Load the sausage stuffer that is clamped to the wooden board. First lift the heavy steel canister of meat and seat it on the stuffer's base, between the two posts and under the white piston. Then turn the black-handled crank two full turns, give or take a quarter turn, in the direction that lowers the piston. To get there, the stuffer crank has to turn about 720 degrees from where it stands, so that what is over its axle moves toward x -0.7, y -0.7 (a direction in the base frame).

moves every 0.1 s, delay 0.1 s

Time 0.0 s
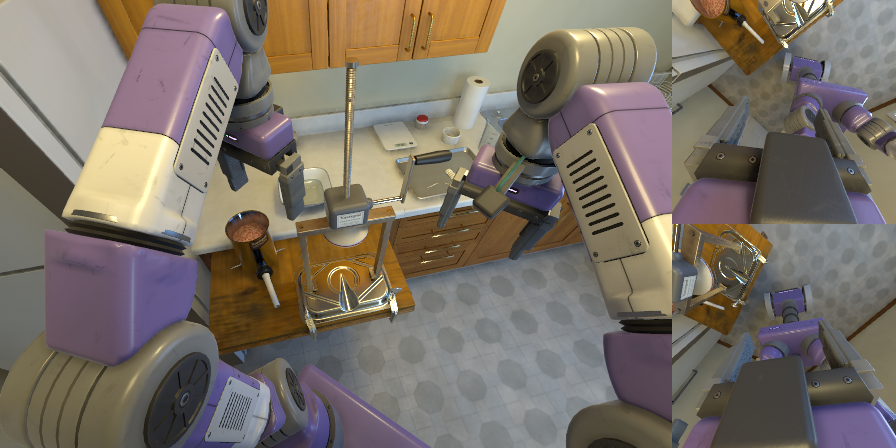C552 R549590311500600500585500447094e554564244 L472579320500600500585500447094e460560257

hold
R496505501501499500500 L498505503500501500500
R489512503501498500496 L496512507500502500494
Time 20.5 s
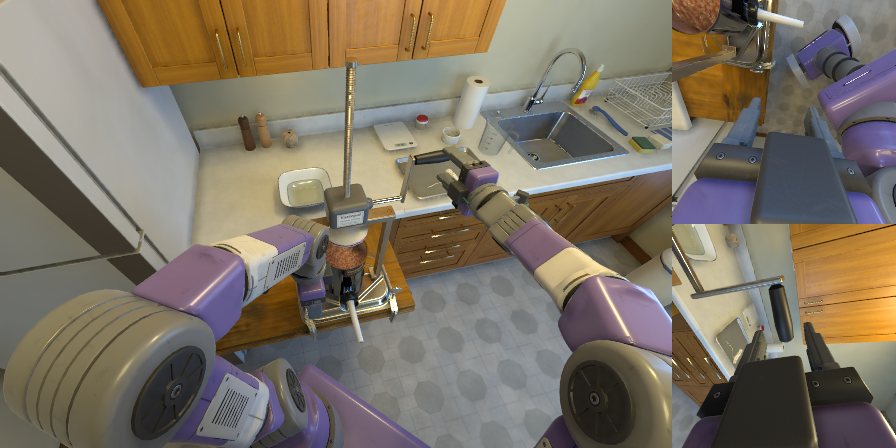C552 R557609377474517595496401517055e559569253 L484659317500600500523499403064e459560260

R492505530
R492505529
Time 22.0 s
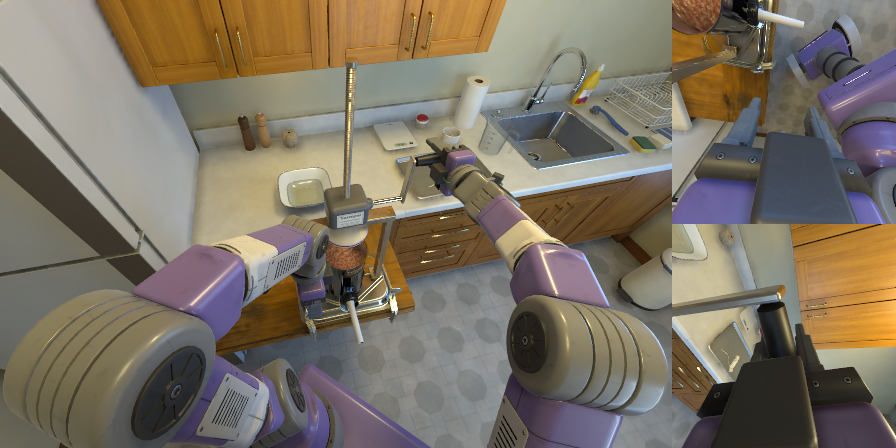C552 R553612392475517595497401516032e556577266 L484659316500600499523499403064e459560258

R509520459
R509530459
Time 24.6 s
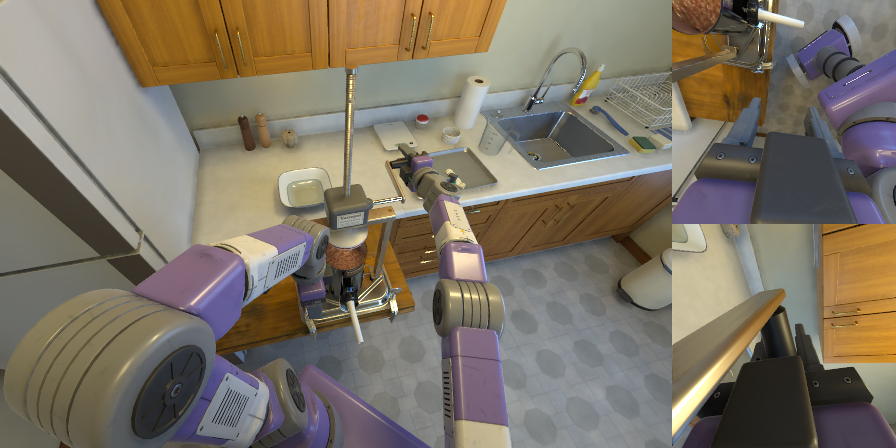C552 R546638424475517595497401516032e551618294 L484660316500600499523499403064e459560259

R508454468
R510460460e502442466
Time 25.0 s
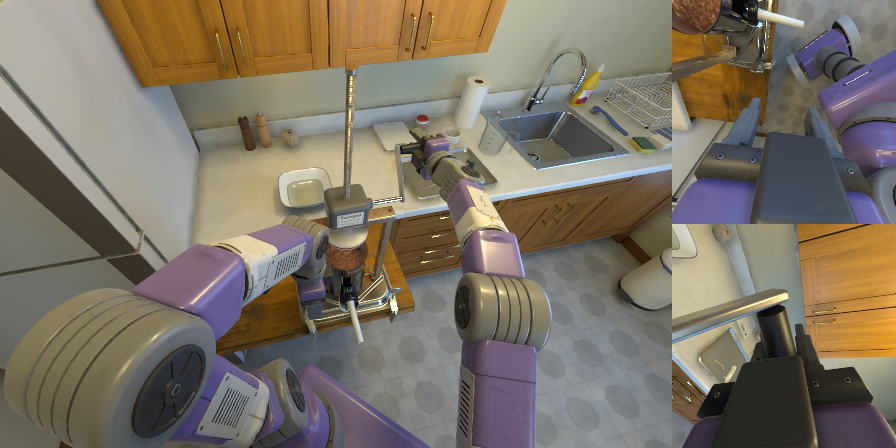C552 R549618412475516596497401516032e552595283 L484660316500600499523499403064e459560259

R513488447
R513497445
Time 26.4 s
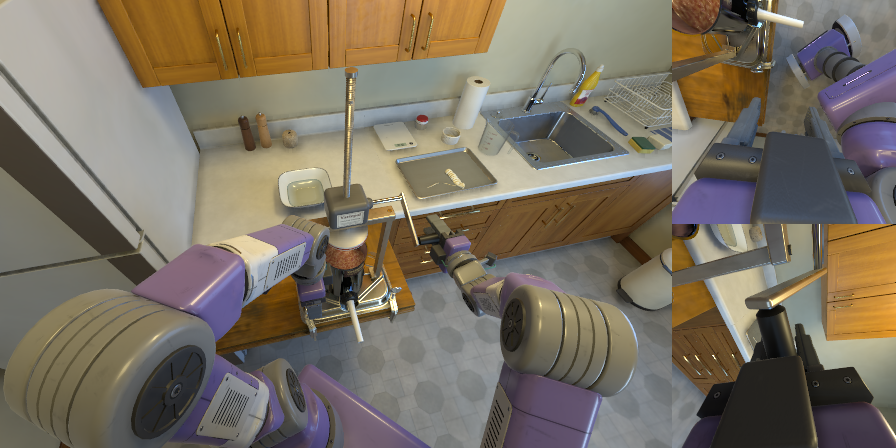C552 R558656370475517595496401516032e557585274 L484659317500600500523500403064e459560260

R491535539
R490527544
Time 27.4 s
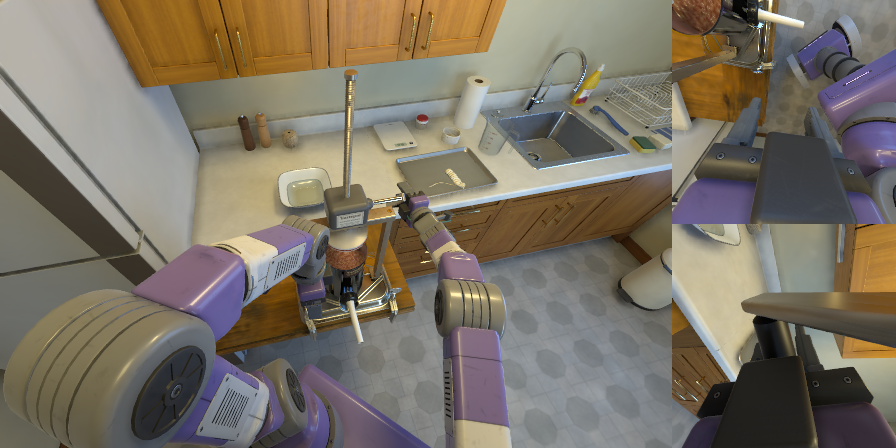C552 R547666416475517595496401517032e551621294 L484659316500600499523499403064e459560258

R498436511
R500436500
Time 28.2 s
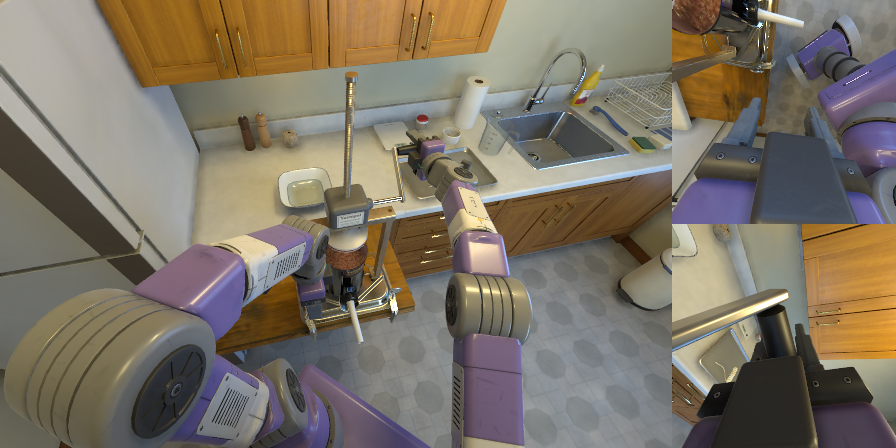C552 R548622416475516596497401516032e551601287 L484660316500600499523499403064e459560259

R511479455
R510487459
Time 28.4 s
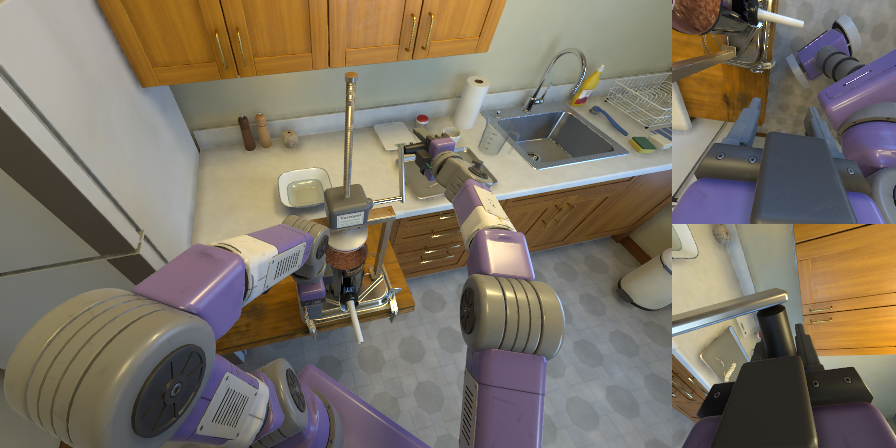C552 R550616408476516596497401516032e551590279 L484660316500600499523499403064e459560259

R508494468
R506498476
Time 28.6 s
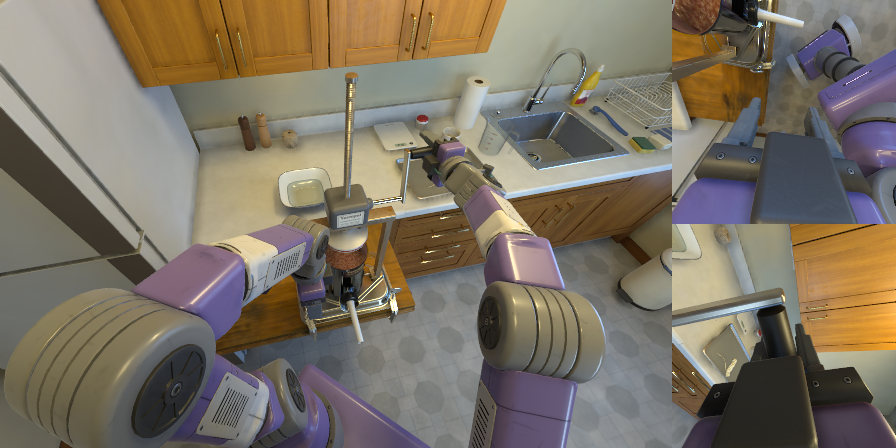C552 R552613400476516596497401516032e552582273 L484660316500600499523499403064e459560259

hold
R502500496
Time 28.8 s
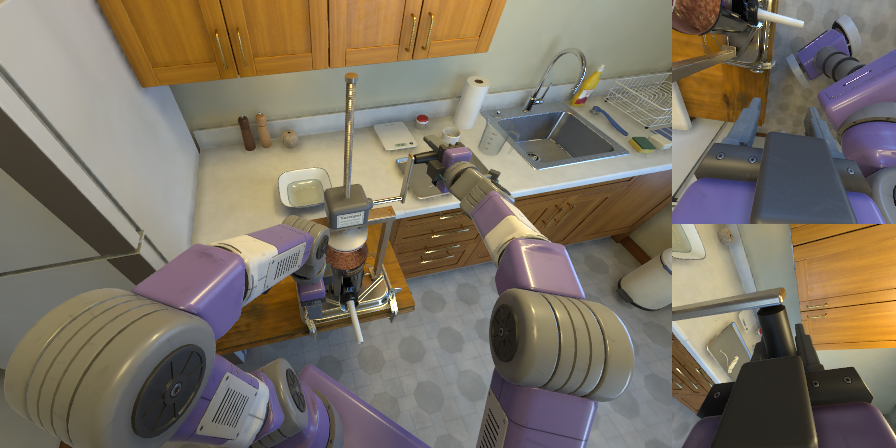C552 R553613395475517595496401516032e553579269 L484660316500600499523499403064e459560259

hold
hold
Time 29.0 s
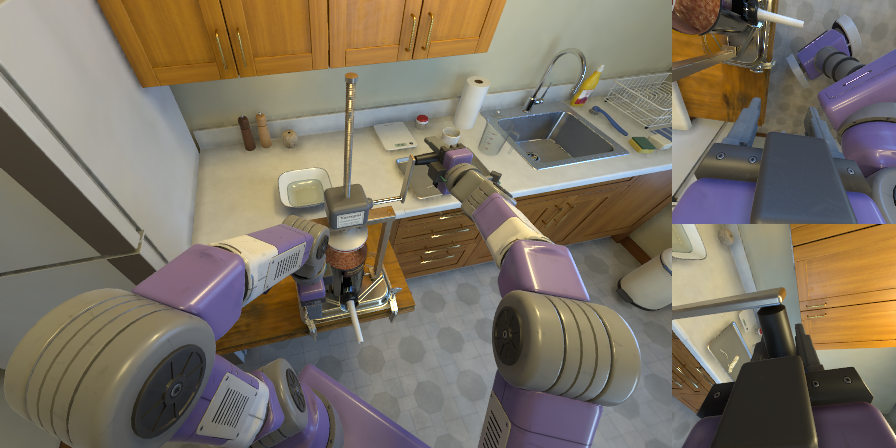C552 R553613395475517595496401516032e553579269 L484659317500600499523499403064e459560259

hold
R501500498499500500520
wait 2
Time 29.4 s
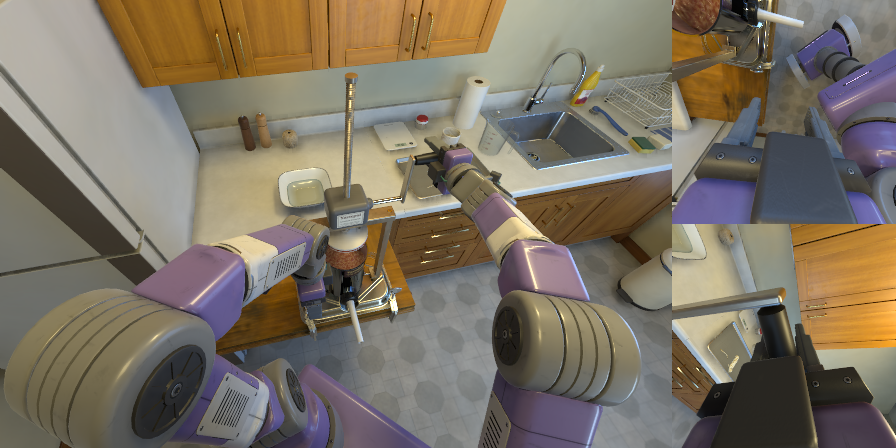C552 R553613395475517595496401516032e553579269 L484660316500600499523499403064e459560259

hold
hold
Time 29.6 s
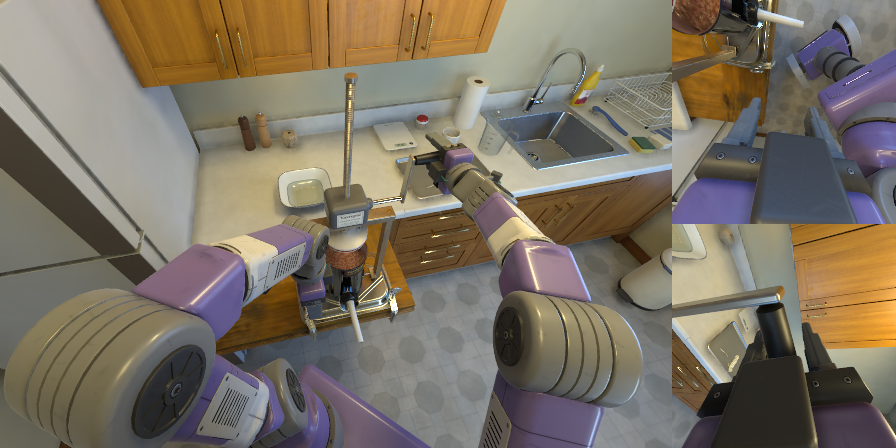C552 R553612394475517595496401517052e553579269 L484659317500600499523499403064e459560259

L500500500
R501500496500500500503
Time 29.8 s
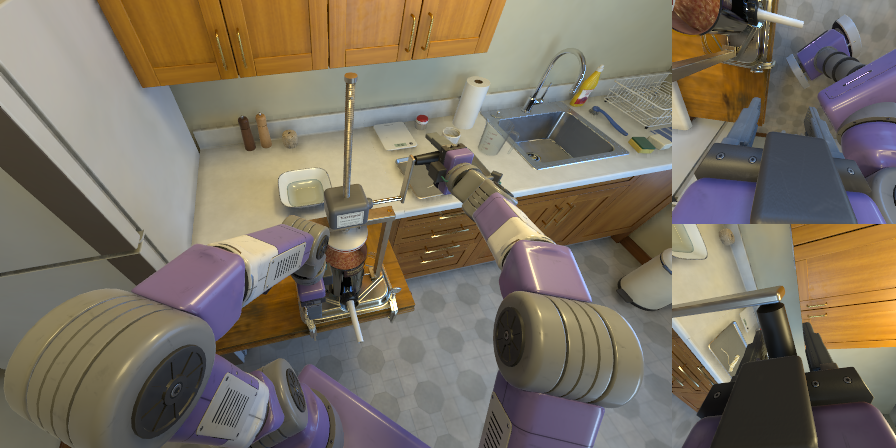C552 R553613394475517595496402517052e553579269 L484659317500600499523499403064e459560259

R503498488
R506496477500500500505
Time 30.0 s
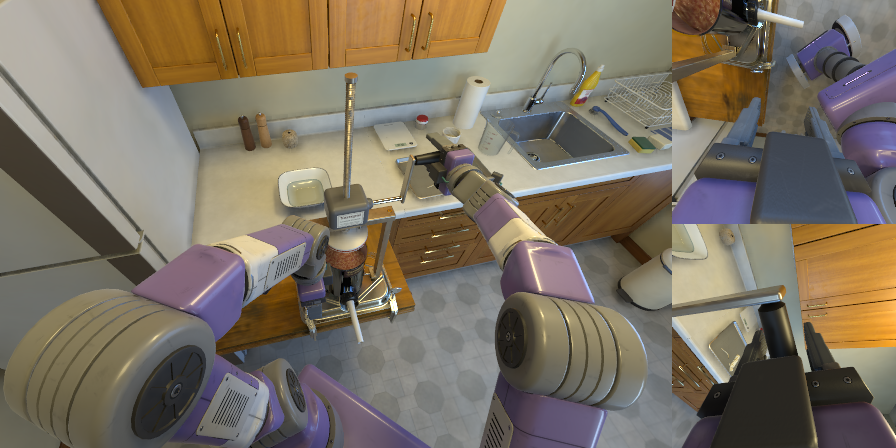C552 R553613393476517595496402517055e553578268 L484660316500600499523499403064e459560259

R508494467
R510493460500499500506
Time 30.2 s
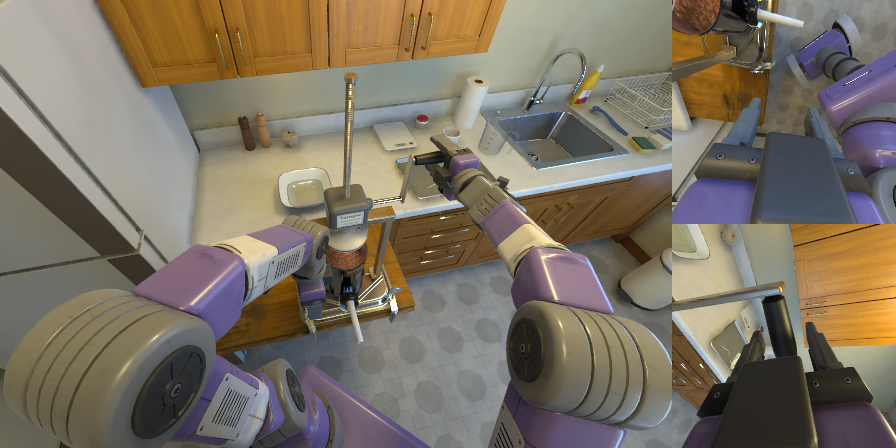C552 R555611387476517595496402517060e554575264 L484659316500600499523499403064e459560259

R511492456
R511492456500500500506
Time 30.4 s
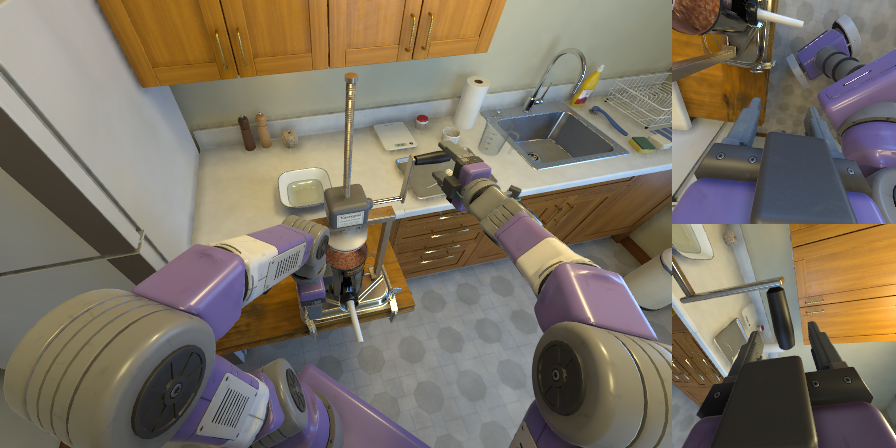C552 R557610378475517595496401517066e556571257 L484659316500600499523499403064e459560259

R511493458
R509494464
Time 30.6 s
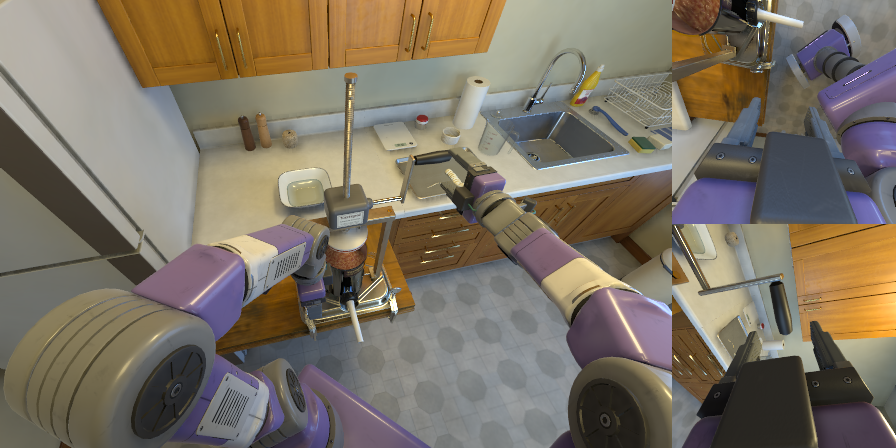C552 R560608369476517596497401517072e558567249 L484659317500600499523499403064e459560259

R507495473
R504497484499499500500
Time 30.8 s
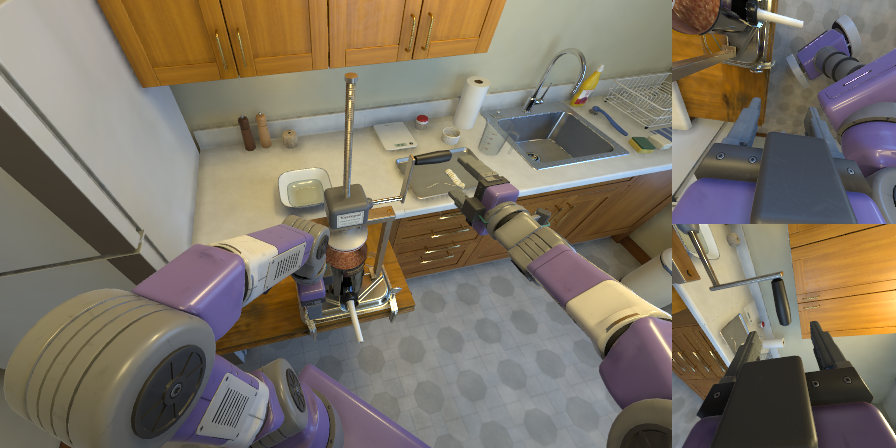C552 R562607361476517596497401516072e560565241 L484659317500600499523499403064e459560260

hold
R500500500500500500503
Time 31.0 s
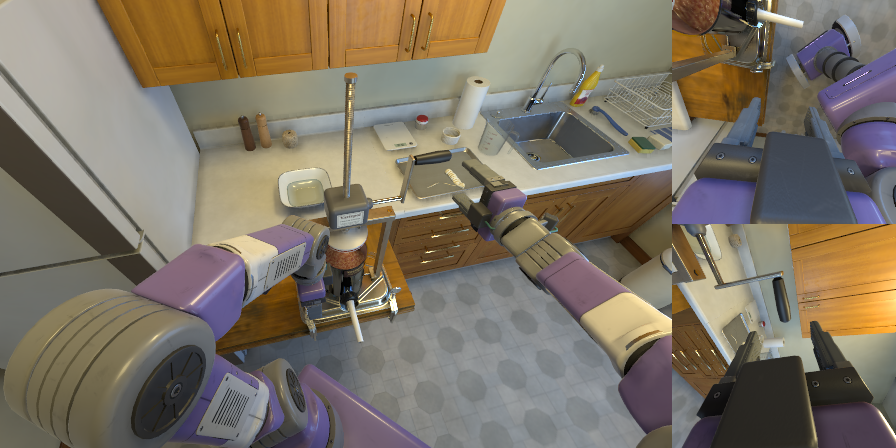C552 R562606359475517595497402517072e561564237 L484659317500600499523499403064e459560260

hold
hold
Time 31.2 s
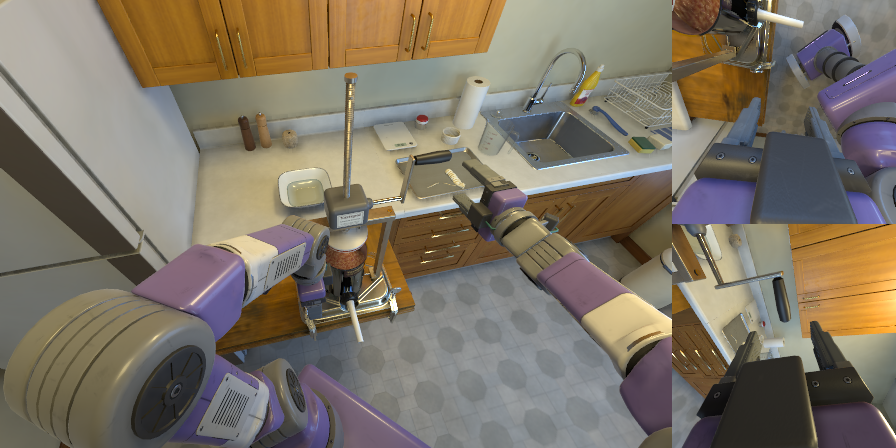C552 R562606359475517595497401517072e562564237 L484659316500600499523499403064e459560259

hold
hold
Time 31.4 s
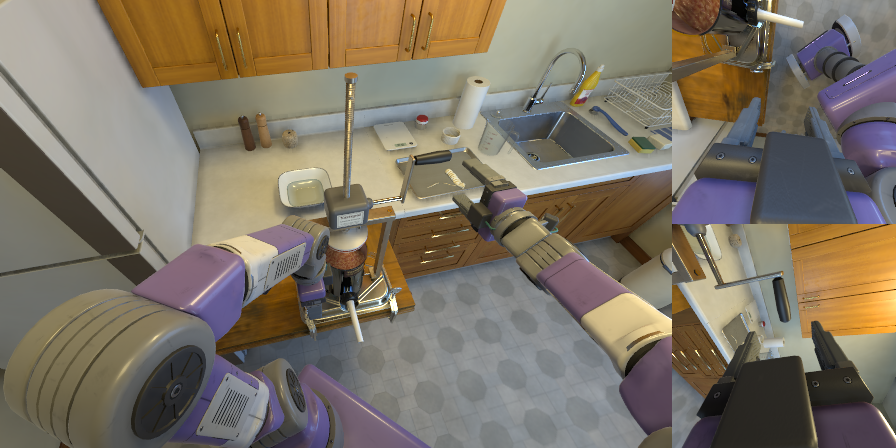C552 R562606359475517595497401517075e562564237 L484659316500600499523499403064e459560259

R500500500
hold
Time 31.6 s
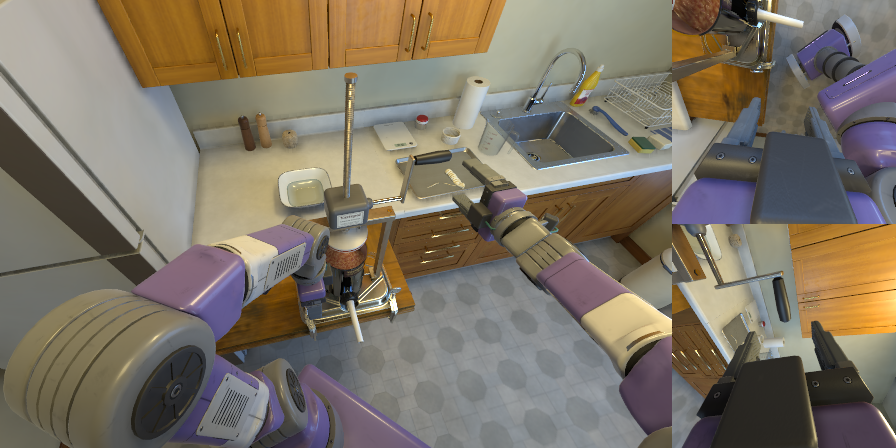C552 R562606359475517595497401517075e562564237 L484659316500600499523499403064e459560259

hold
hold
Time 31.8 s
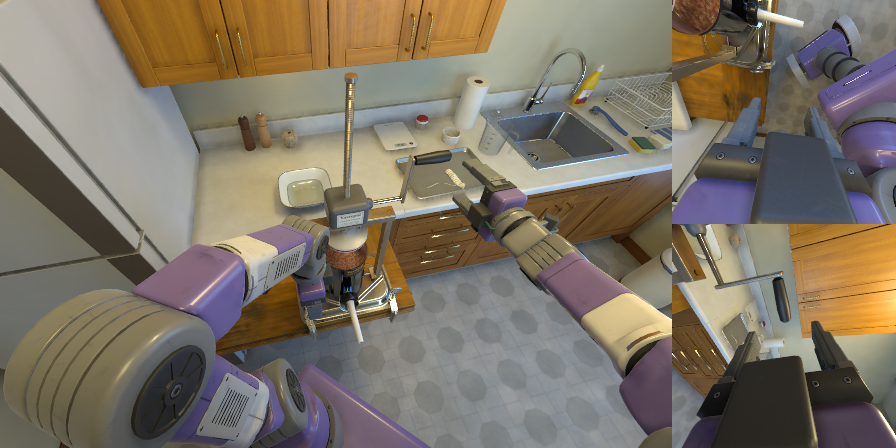C552 R562606359475517595497401517075e562564237 L484659316500600499523499403064e459560259

hold
hold
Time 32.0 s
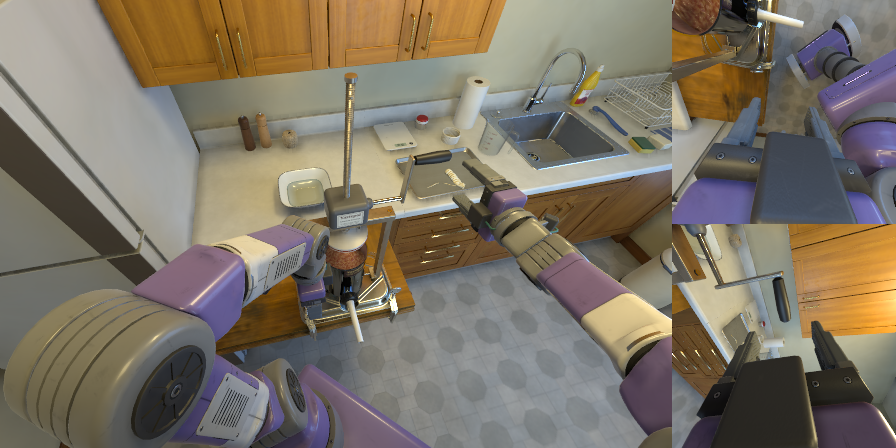C552 R562606359475517595497401517075e562564237 L484659316500600499523499403064e459560259

done
